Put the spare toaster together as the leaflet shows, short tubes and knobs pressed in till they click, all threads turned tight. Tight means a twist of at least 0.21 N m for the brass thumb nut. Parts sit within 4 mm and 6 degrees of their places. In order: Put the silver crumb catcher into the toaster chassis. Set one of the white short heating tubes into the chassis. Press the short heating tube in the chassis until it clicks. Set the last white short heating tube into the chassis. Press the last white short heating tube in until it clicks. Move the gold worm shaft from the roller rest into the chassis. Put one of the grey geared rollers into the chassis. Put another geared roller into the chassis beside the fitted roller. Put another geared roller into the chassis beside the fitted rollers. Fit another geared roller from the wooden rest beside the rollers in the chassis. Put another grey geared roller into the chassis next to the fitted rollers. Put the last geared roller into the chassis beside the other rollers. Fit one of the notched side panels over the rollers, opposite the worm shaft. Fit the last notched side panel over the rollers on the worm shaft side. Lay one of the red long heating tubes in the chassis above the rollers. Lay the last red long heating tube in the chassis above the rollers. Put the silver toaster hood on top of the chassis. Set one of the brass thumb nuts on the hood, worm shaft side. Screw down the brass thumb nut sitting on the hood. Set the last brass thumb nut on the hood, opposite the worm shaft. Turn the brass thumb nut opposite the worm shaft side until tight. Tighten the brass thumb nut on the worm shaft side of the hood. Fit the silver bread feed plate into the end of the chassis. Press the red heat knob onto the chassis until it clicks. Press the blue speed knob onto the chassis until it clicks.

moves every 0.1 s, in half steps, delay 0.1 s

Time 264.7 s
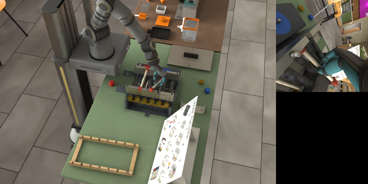C550 R517830542472591469586510451007t513529604i518548606m503549605e459722578

hold
R500478500
R500450500
R500412498
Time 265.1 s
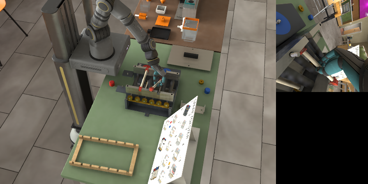C550 R517828542472591469586510451007t513529604i518548606m503549605e459722578

R500388498500500502500
R504384498508498502500
R510398500518496506500
R522428500540492515500
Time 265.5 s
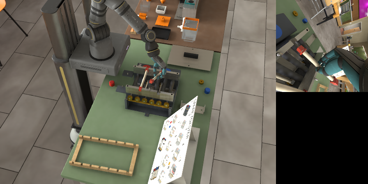C550 R517811541471591470586511451007t513529604i518548606m503549605e451717589

R534456503560486523500
R542488505573480529500
R542516505573480531500
R532548505556484525500
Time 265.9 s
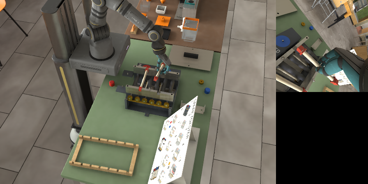C550 R523805543458591501586540467007t513529604i518548606m503549605e454720579

R520572502534490517500
R508578500
R502570500506498502500
R500548500
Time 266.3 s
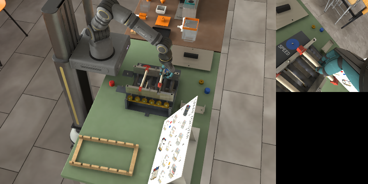C550 R525815543451587512584550478007t512529604i518548606m503549605e460726570

hold
hold
hold
hold
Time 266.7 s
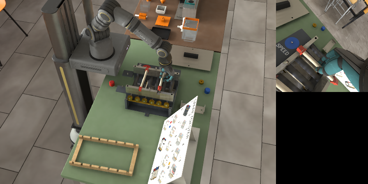C550 R525819543452587513584550478007t512529604i518548606m503549605e462728567

R500500498
R500504498500502500500
R500508498500504500500
R500512498500506500500
R500514498500506500500
R500514498
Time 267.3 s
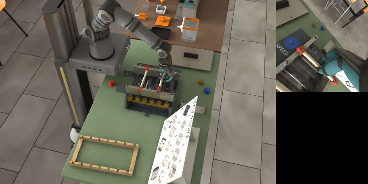C550 R525821543452587513583550476007t512529604i518548606m503549605e462728567

R500514498
R500512498500502498500
R502510498498502496500
R500506500496500490500
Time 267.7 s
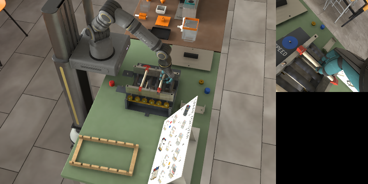C550 R525823543452587514583550475007t512529604i518548606m503549605e463729566

R496504500494500484500
R494504502494500478500
R494504502494500474500
R494506502494500474500
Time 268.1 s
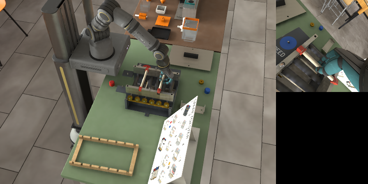C550 R525824543461591512587541473007t512529604i518548606m503549605e460726568

R494506500492500474500
R496504500494500482500
hold
hold
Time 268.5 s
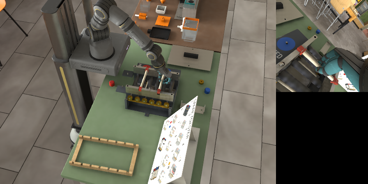C550 R524825543472596509592529472007t512529604i518548606m503549605e457724570

hold
hold
R500500500500500498500
R498504500500500492500
R496508502498500484500
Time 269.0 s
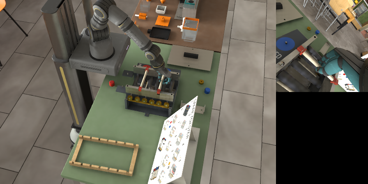C550 R524825543474596508592527472007t512529604i518548606m503549605e456724570

R496510502498498482500
R496508500498498486500
Rt502515495i499487495m500495498
hold
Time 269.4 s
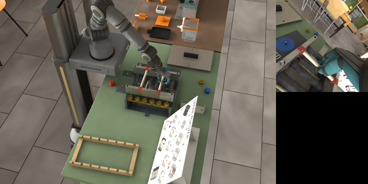C550 R524827543482598507594519472007t512529604i518548606m503549605e453724569

hold
R500500500
Rt501514496i499489496
Rt501506498i500495498m500498499
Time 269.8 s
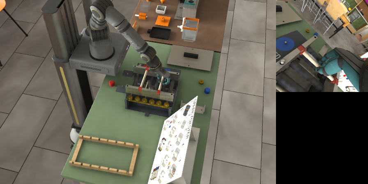C550 R524827543483598507595518473007t512529604i518548606m503549605e453724569

Rt500499500i500501500m500501500
hold
Rt500499500i500502500m500502500
Rt500498500i500502500m500502500
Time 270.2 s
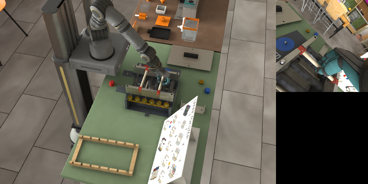C550 R524827543483598507594518473010t512527605i518550606m503550605e453724569

Rt500496500i500504500m500504500
Ri500506499m500504500
Ri500504499
Rt501499500
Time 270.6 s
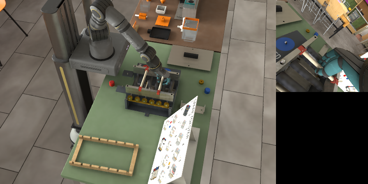C550 R524827543483598507594518473017t512524605i518553606m503554605e453724569

hold
R502484502
R504462506500498500500i500501500m500501500
R516450524500486498500t500497499i500503500m500504500
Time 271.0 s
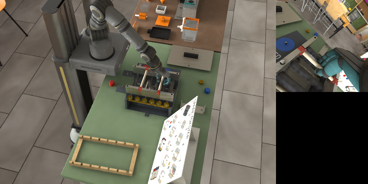C550 R524826544483598507594518473019t513523605i518555605m503555605e453724569

R531450551498472496500t500497500
R552464585498450494500t500497500e496502496
R572480617498432492500
R585492642500420492500
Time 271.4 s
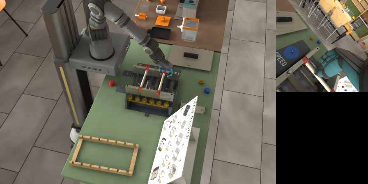C550 R530819553485599503598516490025t513521604i518558605m503559605e451722572

R593498654502414490500
R595498658502412490500
R595498658504410490500
R595500658506410490500
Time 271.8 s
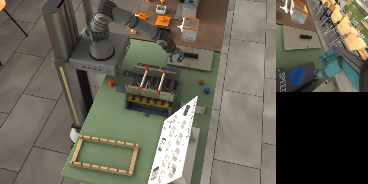C550 R547818580490599496590510543026t513520605i518558605m503559605e462730564

R595500658506410490500
R595504658508410490500
R593508656508412492500
R583532640508420494500
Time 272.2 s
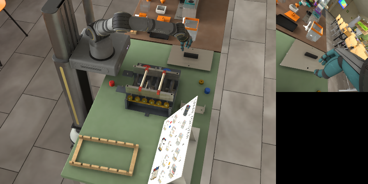C550 R561818603496600497562505578026t513520605i518558605m503559605e476741561

R570562615506434494500
R549600579506454496500
R529628549504472496500
R514626522
